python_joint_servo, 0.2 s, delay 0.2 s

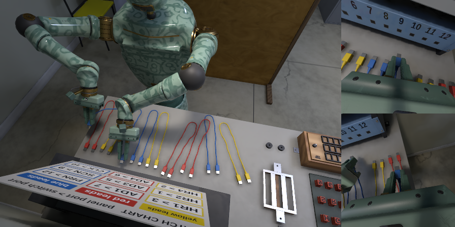R joints 137 42 -125 127 86 -75 -64, 538 -182 92, 57 -1 -82, -4 -100 -1, 14. L joints 119 1 -123 91 74 -80 -45, 641 -4 42, 76 7 -64, 9 -100 -1, 14. Torso joints 213. Base. Camera 905 270 805, -55 -14 -82, -22 97 -2
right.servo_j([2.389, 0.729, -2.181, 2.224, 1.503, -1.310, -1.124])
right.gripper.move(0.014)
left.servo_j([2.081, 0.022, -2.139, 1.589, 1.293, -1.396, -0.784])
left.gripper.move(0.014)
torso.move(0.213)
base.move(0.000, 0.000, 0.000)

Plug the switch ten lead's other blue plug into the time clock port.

right.servo_j([2.462, 0.734, -2.151, 2.211, 1.619, -1.331, -1.181])
right.gripper.move(0.000)
left.servo_j([2.261, 0.076, -2.024, 1.642, 1.509, -1.465, -0.903])
left.gripper.move(0.000)
